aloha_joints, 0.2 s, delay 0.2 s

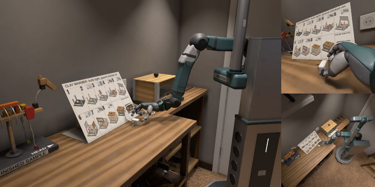R joints -91 76 91 -60 59, 12 681 35, -53 67 -52, 67 70 23, 36, tips 15 12 124, 15 82 125, 6 43 74. Torso joints 778. Base. Camera -1062 800 471, 96 -12 -27, -12 -99 0
[-1.587, 1.320, 1.583, -1.051, 1.030, 0.37, 0.015, 0.012, 0.124, 0.015, 0.082, 0.125, 0.006, 0.043, 0.074, 0.778, 0.000, 0.000, 0.000]

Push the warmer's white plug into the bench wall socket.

[-1.601, 1.376, 1.496, -1.020, 1.031, 0.37, 0.015, 0.011, 0.125, 0.015, 0.081, 0.125, 0.006, 0.043, 0.074, 0.778, 0.000, 0.000, 0.000]
